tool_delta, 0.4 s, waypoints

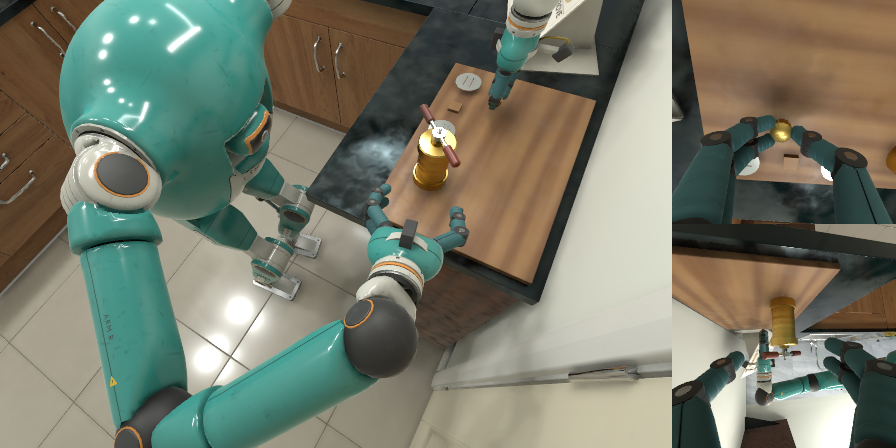R 73 447 246, 29 45 84, -95 1 33, 88, tips 0 -53 145, 12 52 147, -12 52 146. L 264 530 528, 0 100 0, -47 0 -88, 15, tips 0 15 145, 12 -17 147, -12 -17 147. Base. Camera 1407, -10 89 44, 99 11 0

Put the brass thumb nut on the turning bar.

R500500500500500500499t500500500i500500500m500500501 L469604410500501444486t500486494i500512496m500512496 B500500500
